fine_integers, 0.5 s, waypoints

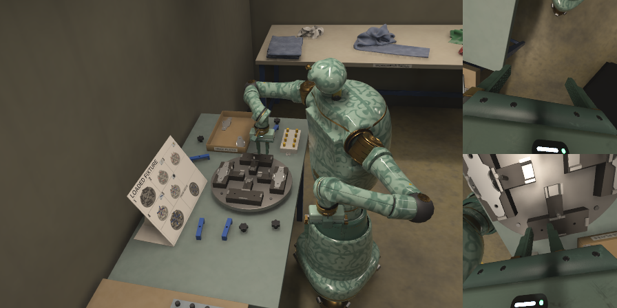R 346 -180 958, 0 0 -100, 87 -50 0, 28. L 341 451 1045, 0 0 -100, -94 34 0, 110. Base. Camera 809 1279 2126, -16 -78 -61, -96 27 -9
34559,-18032,95811,27160,15712,-44,2835,34095,45108,104500,-17986,25724,-23,11000,0,0,0

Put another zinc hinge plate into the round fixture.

35982,-37995,94567,27233,15594,-65,2835,34113,45087,104513,-17979,25718,-3,11000,-7,6,-1
